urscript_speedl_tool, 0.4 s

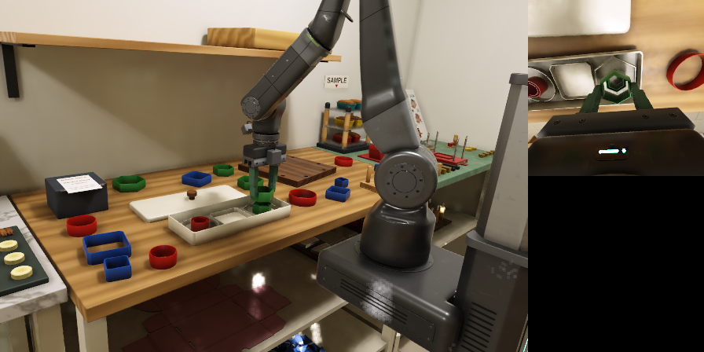R 18 340 967, 0 100 0, 75 0 66, 53. Base. Camera 1270, 2 30 95, 100 -6 0

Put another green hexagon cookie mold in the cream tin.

speedl(in_tool([-0.004, 0.001, 0.035, 0.00, 0.00, 0.00]), a=5)
rq_move(141)
set_base([0.000, 0.000, 0.000])
